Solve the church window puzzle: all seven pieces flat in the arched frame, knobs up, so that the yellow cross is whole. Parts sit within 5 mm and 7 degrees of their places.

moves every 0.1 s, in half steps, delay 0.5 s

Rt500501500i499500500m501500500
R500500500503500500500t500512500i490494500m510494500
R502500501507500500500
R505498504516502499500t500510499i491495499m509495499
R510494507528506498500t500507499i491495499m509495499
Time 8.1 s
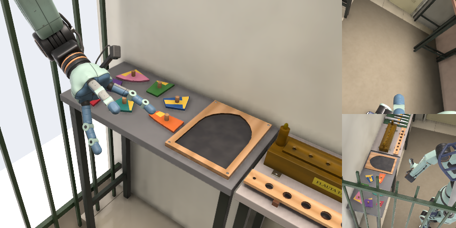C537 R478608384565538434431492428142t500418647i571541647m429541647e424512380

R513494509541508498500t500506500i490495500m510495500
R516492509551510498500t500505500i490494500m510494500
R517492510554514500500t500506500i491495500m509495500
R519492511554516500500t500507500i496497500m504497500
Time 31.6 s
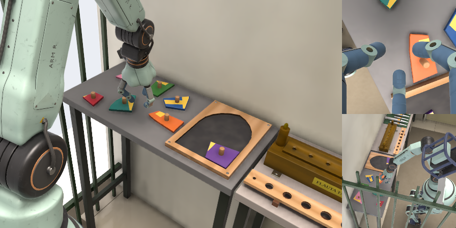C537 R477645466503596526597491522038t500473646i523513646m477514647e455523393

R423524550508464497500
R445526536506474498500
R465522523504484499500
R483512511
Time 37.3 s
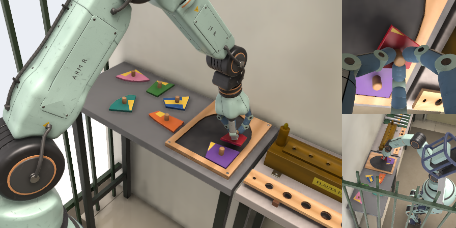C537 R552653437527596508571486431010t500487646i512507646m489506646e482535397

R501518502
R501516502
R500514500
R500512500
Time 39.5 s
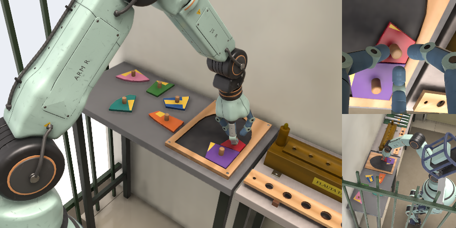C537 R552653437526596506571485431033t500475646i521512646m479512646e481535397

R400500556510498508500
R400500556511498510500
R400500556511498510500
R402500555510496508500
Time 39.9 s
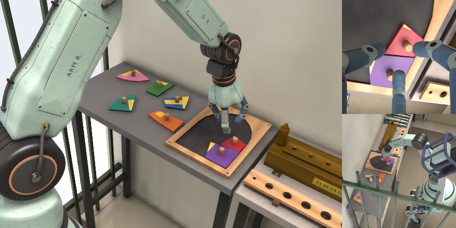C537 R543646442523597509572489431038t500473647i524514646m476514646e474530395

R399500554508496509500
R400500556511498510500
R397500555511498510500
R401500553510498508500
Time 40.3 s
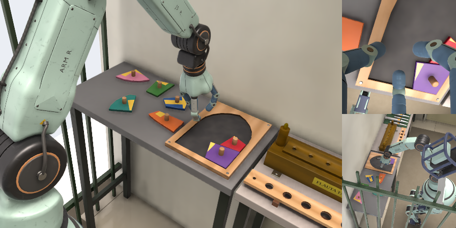C537 R518646456517597517573499432038t500473647i524514646m476514646e466527396

R400502556510496508500
R400506556511496510500
R412514548508498509500
R425524539507498507500
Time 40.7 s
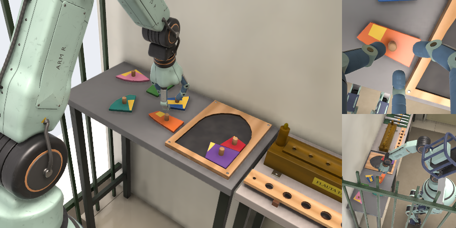C537 R496646468511596524574508433038t500473647i524514646m476514646e460526397

R449526528506498506500
R468522516
R484510508
hold
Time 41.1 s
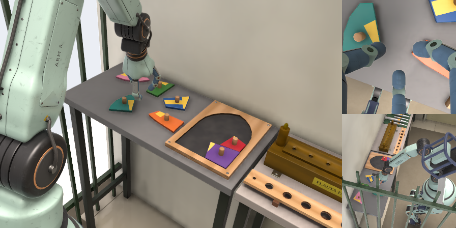C537 R475647479506595530575516435038t500473647i524514646m476514646e456527401

hold
hold
R502510499t500506500i496498500m503498501
R503520501
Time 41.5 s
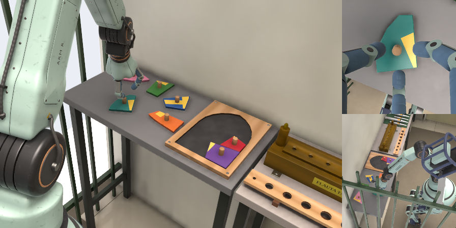C537 R467651484503594533575519437038t500473647i524514646m476514646e455529405

R503528501t500506500i496498500m504498500
R501530502t500506500i496498500m505497500
R500526500t500506500i496498500m505497500
R500522500t500506500i496498500m505498500
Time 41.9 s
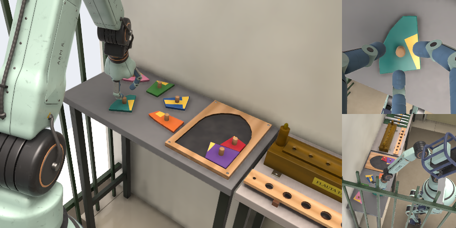C537 R467651484503594533575520437038t500473647i524514646m476513646e455529406

R500516500t500506500i496497500m505497500
R500508500t500506500i496497500m505497500
R500504500t500500499i496497500m505497500
Ri495498500
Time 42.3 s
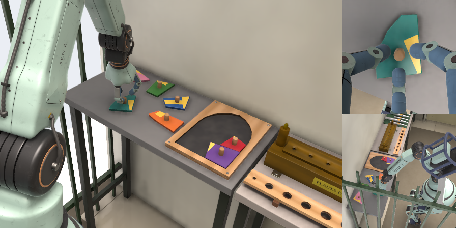C537 R468657484503594533575520436025t500482647i519511647m481511647e456532410

Rt500504498i497499498m503498498
Rt500510497i491496495m509495495
Rt500514494i486492491m515492490
Rt500511496i488493494m513493493
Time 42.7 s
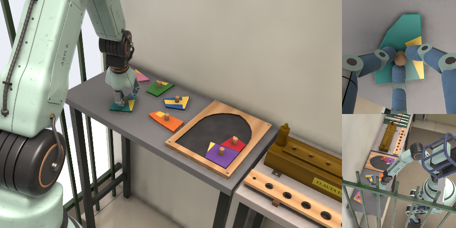C537 R467660484503594533575520437013t500488647i515508647m486508647e456533411

Ri488493493m512493493
hold
Rt500509495
R502492499
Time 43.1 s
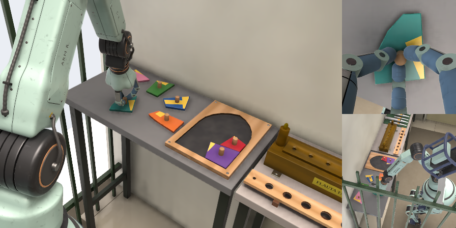C537 R468660484503594533575520437010t500490646i513508646m488507646e456533411

R502482499
R509470499502502499500
R519460497500506500500
R542456491498512501500
R566458488498518501500t500511495i487493493m514493493
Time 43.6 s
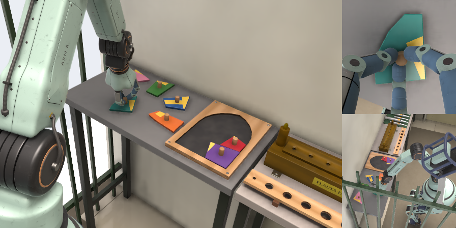C537 R468660484503594533575520436010t500490647i513508646m488507646e456533411

R589464482498526501500t500512494i485492492m515492492
R604470480498532501500t500513493i484491490m517491490
R608482479497532499500
R611494480497532499500
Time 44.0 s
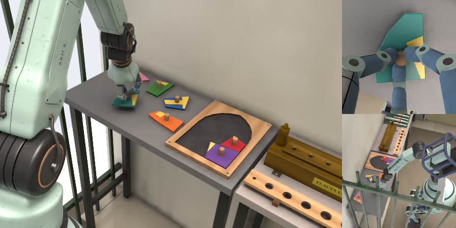C537 R472652483505594533572520433010t500490646i513508646m488507646e456529405

R613500479497534499500i485491491
R612502477497534499500
R610500478497532499500
R612502477497534499500
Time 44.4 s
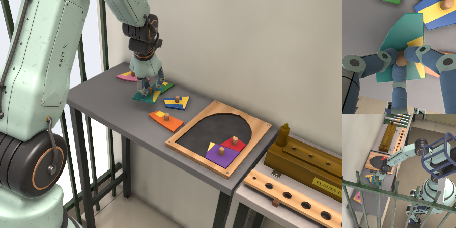C537 R494646479510595530555519419010t500491646i513508646m488508647e461529402

R610506478500534500500
R607510480500532500500
R596518482497528499500
R579524486497524499500t500512494i486492492m516492491
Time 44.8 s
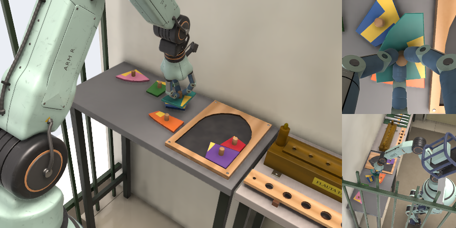C537 R521646473517596524530518406010t500491646i513508646m488508647e469532403

R556526490500518500500t500513493i484491491m517492490
R533520493500510500500
R517510496t500511494i487493493m515493491
R504504499499502498500t500509495i489494495m513494493
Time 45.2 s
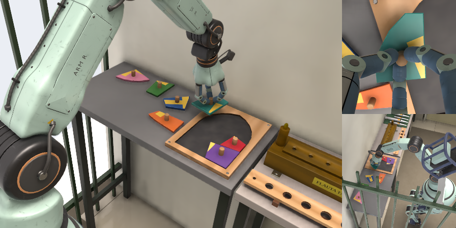C537 R544649469521596518508517402010t500491646i513508646m488508647e479539406

Ri488494494
hold
Rm512494493
R500506500
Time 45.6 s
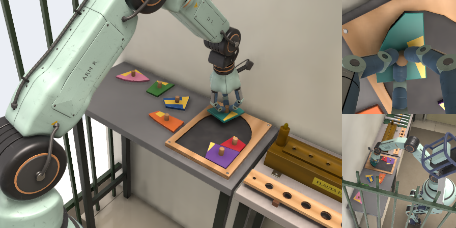C537 R550652468521596517501517401010t500491646i513508646m489508647e484544408

R501514502499502503500
R501518502
R501518502
R498518501
R497516499
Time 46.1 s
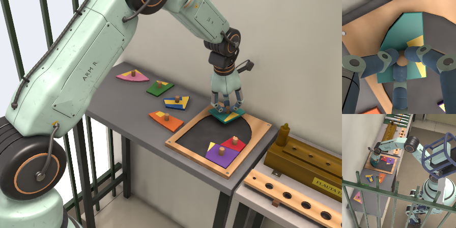C537 R550652468522596516501517401010t500491646i513509647m489509647e484544408

R500512500
R501510502
R502506503
R501504504
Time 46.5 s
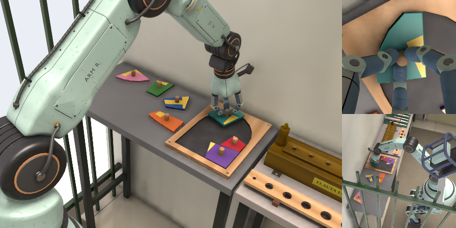C537 R550657468521596516500516401010t500491646i513509647m489509647e486546410

R501504504t500510494i486493492m515493492
Rt500511494i484492491m516492491
Rt500512493i482491490m518491490
Ri483491491
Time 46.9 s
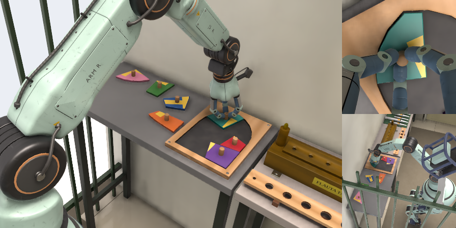C537 R550659468521596516500516401010t500491646i513509646m489509647e486547411

Rt500509495i488494494m513493493
R500502500t500503499i496498498m505498498
R500500500t500499500i501500500m499501500
R500496500t500497500i502501500m497502500
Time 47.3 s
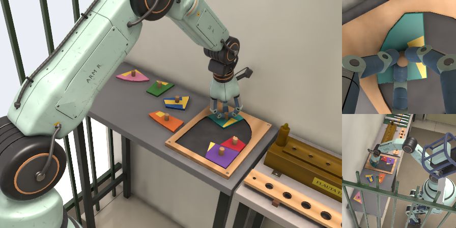C537 R550659469521596516500516401010t500491646i514510646m489509647e487548411

R500488500t500495500i504502500m496502500
R500474500t500482500i512506500m487506500
R498462501t500485501i510505500m490504500
R494456506498498501500i505502500m493502500
R484456513497494499500
R465466527496488498500t500499500i499499500
R444478542494480494500
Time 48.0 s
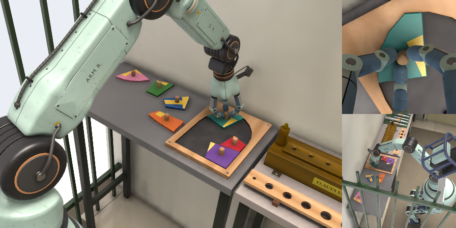C537 R550655469521596516500516401030t500479646i521513647m480513647e486546410

R426490558492470491500
R411496568490466492500
R404500572488464493500
R406502571488464493500
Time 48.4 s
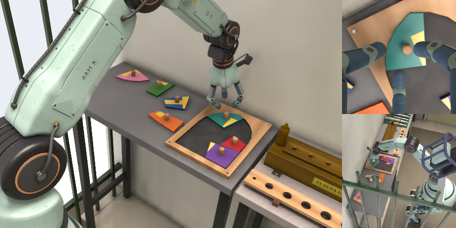C537 R546647472521597515505515401038t500473647i524514647m476514647e482543409

R406502571487464492500
R406500571487464492500
R404498572488464493500
R406500571488464493500
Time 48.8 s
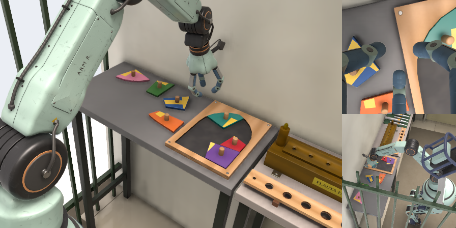C537 R528646486524596513529506404038t500473647i523514647m476514647e474542414

R406500571488464493500
R406500571488464493500
R406502569488464493500
R406506569488466493500
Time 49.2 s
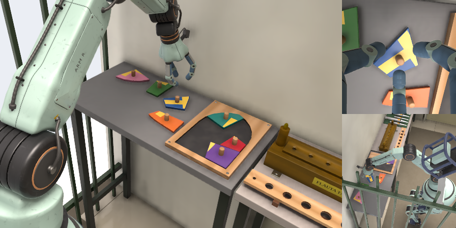C537 R508646501526596511554495416038t500473647i523514647m476514647e465545423

R418514561490470495500
R433524551491474497500
R454526535493482497500
R471522521496488498500
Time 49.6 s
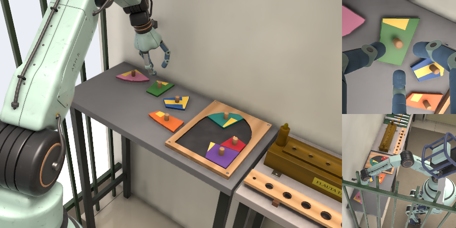C537 R487646517529595509574484435038t500473647i523514647m476514647e456553432

R488512510
R495502503
R500500500
hold
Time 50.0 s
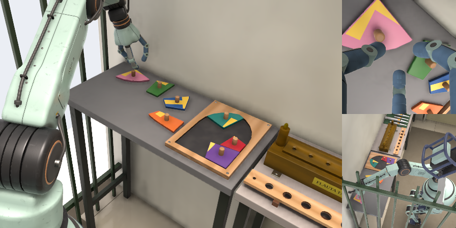C537 R472650528530595508584477452038t500473647i523514647m476514647e449564441

hold
hold
R501510502t500505500i496497500m505497500
R501522504
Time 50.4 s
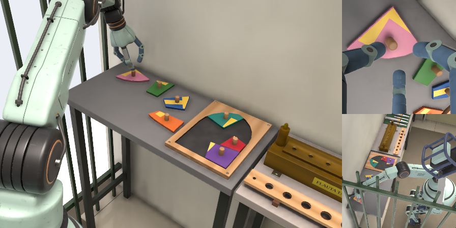C537 R471651529531595508585476454038t500473647i523514647m476514647e448566442

R501528504t500505500i496497500m505497500
R501530504t500505500i496497500m505497500
R499528503t500505500i496497500m505497500
R500522500t500505500i495498500m505497500
R500514500t500505500i495498500m505497500
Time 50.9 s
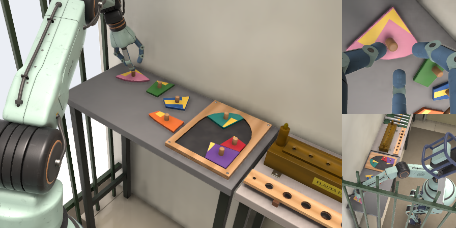C537 R471654530530595508585476454030t500477647i520512647m480512647e448567443

R500510500t500505500i495498500m505497500
Rt500505500i495497500m505497500
Rt500500499i498498500m501499499
Rt500504497i494496496m507495495
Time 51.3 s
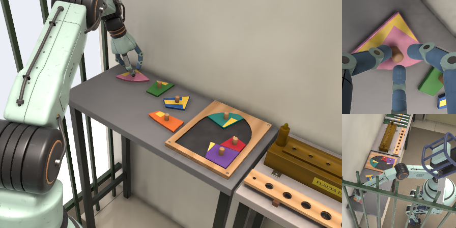C537 R471659530531595508585476454020t500483647i516509647m485509647e448570444

Rt500509495i488493492m513492492
Rt500512495i486492491m515491491
Rt500509496i489494494m512493494
Rm511493494
hold
